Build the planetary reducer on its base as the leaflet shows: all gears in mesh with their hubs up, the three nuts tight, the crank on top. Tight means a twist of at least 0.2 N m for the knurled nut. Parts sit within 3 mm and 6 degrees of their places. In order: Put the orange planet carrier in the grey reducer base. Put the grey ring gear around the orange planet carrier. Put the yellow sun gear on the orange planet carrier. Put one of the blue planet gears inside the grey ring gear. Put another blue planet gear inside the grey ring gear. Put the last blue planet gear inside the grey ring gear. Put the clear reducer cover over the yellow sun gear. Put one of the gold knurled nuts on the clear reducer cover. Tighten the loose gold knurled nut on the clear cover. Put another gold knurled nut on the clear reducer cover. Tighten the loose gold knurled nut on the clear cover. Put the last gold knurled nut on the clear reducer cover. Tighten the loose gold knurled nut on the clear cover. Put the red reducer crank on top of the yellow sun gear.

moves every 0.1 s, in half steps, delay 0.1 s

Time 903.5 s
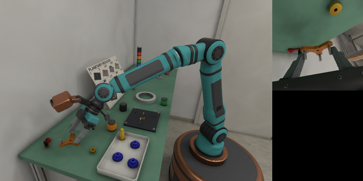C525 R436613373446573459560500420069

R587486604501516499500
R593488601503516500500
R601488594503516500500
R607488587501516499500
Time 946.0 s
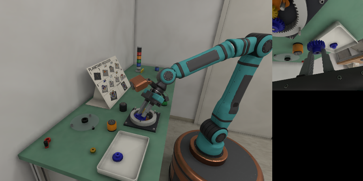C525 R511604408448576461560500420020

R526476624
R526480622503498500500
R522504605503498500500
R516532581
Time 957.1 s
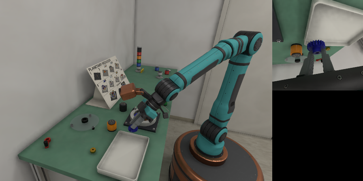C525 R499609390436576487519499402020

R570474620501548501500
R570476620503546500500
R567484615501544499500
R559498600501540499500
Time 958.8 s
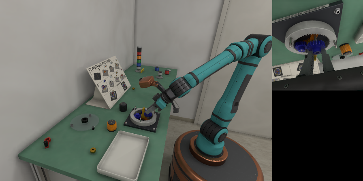C525 R520614428438576521468500405020

R503508500
R503506500
R503506500
hold
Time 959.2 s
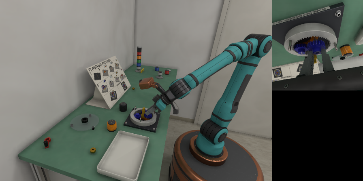C525 R520616428438576521468500405020

hold
hold
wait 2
R501510501
R501522501
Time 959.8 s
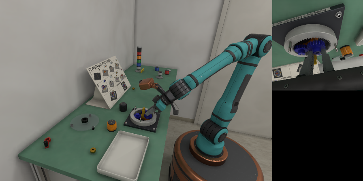C525 R520616428438576521468500405020

R501528501
R501522499
R501512499
hold
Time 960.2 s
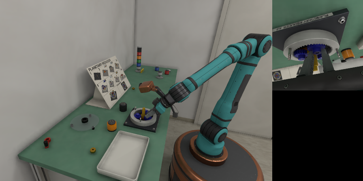C525 R520621428438576521468500405020

hold
R501500501500500500510
R501500501500500500507
hold
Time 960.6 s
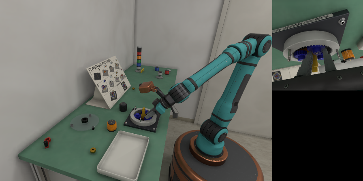C525 R520621428438575521468500405030

hold
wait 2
R503472500
R501444499
R499410499
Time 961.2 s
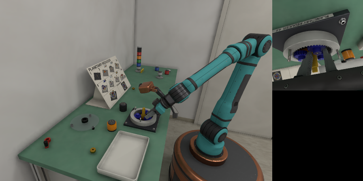C525 R520621428438576521468500405027

R486398498
R452422497500502500500
R412462494500504500500
R382498489
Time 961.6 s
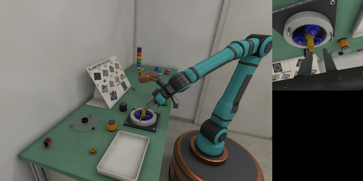C525 R517605427438576521468500405027

R372514488501506501529
R373520489
R375520491500506503500
R373520489500506503500
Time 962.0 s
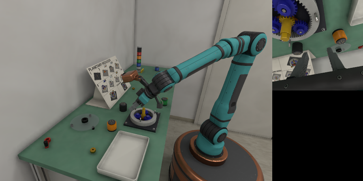C525 R498606426439576523465500406048

R375520488
R373520489500504503500
R375520491500504503500
R375520491500506503500
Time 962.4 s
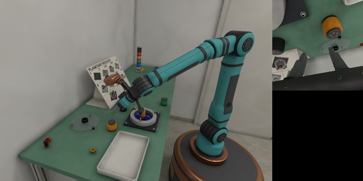C525 R473610423439575525462500407056

R376518489
R383518490500504503500
R393516491500504503500
R413518493
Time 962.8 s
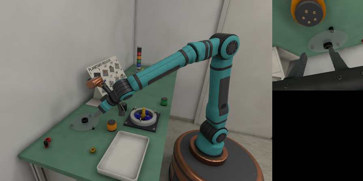C525 R453614421440575527459500409056

R432520496
R454520497
R470514498
R486506498
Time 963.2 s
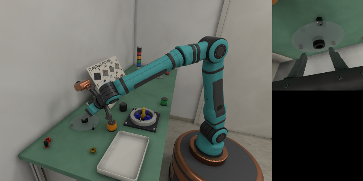C525 R437618420440575528458500409056

R494500500
hold
hold
hold
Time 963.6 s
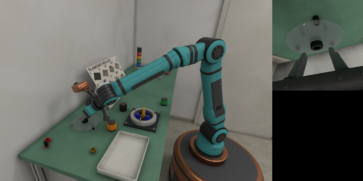C525 R434620419439575528458500409056

R493504505
R484512510500502500500
R482522511
R488524508
R496518504
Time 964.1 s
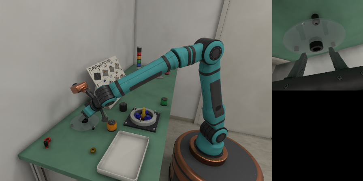C525 R432622421440575528457500410056

R501514501
hold
R503502500
hold
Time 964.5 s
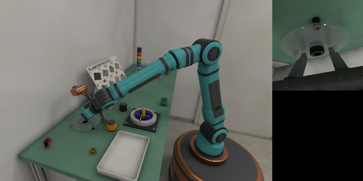C525 R431625421440575528457500410056

R501498501500500500486
R501496501
hold
hold
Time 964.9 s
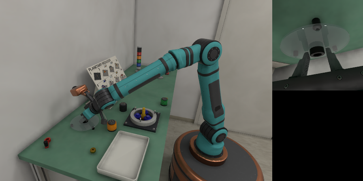C525 R431626421440575528457500410042

R503496500500500500460
R503498500500500500460
R503498500500500500490
R501498501500500500490
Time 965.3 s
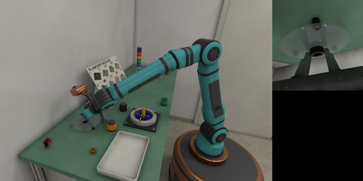C525 R431626421440575528457500410035

R501494501500500500490
R501478501
R501460501
R503452500
R504458501
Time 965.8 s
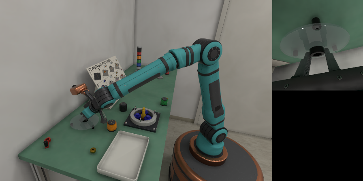C525 R431624421440575528457500410035

R503474500
hold
hold
hold
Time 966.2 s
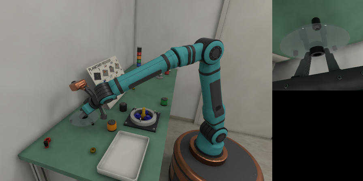C525 R431618421440575528457500410035

R509470502501498501500
R520448504501494501500
R557442511499482501500
R594454514499472501500
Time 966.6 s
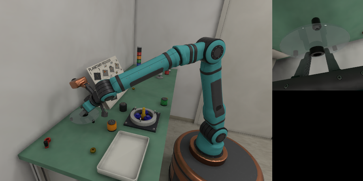C525 R433613421439574528459500409035

R623462518499464501500
R631468517500462500500
R633470519499460499500
R633472519499460499500
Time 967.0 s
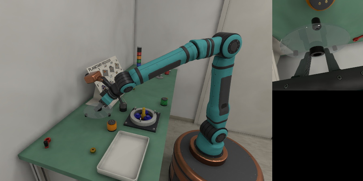C525 R454607424434574514480500402035

R634470520499460499500
R636470519500460500500
R636470519500460500500
R636470519500460500500
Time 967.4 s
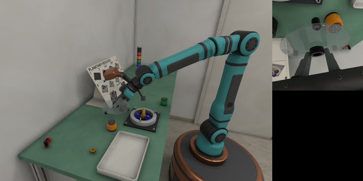C525 R477602428433574497505500400035

R637470520499460499500
R636472519500460497500
R629478518499462499500
R616490514500466500500
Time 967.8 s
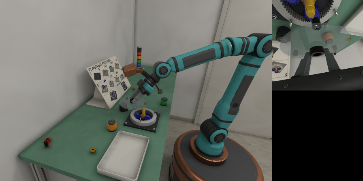C525 R501598431436574481529500404035

R581518511499476499500
R546542506
R517548502500494497500
R506538500
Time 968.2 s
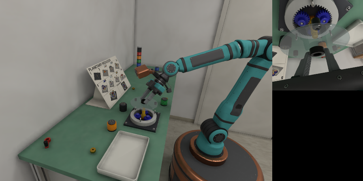C525 R514602433439574472541500409035

R503518500
R501506499
hold
hold
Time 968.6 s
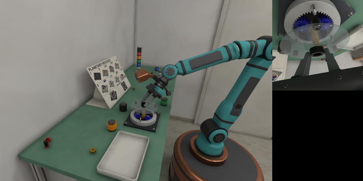C525 R514606433440575472542500409035

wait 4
R501498499
hold
hold
hold
R503500500
R503506500
R503510500
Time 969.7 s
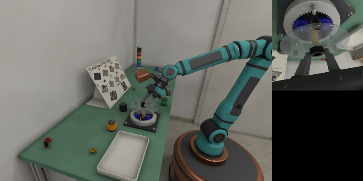C525 R514606433440575472542500409035

R503514500
R503516500
R501518499
R501516499
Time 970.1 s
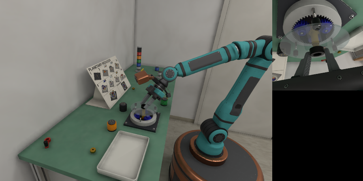C525 R514609433440575472542500409035

R501512499
R503506500
hold
hold
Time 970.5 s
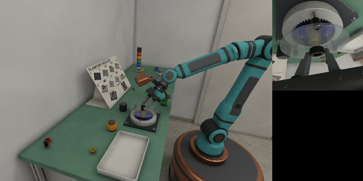C525 R514611433440575472542500409035

hold
R501510501
R501522501
R501528501
R503524500
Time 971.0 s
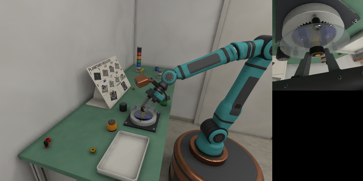C525 R514614433440575472542500409035

R503514500
hold
hold
hold
R501498499500500500510
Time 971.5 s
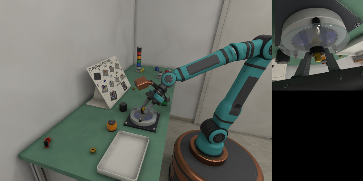C525 R514617433439574472542500409035

R501498499500500500509
hold
hold
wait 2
R503472500
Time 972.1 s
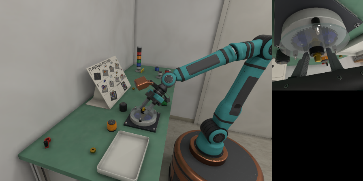C525 R514617433439575472542500409044

R497448495501500499500
R477444472507494493500
R450462445512490484500
R426490421516486476500
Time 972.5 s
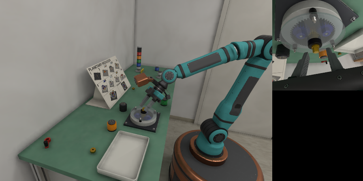C525 R514611432440575472542500409044

R417510410518484473500
R413522405518482473500
R415526403520480475500
R415524403521480473500
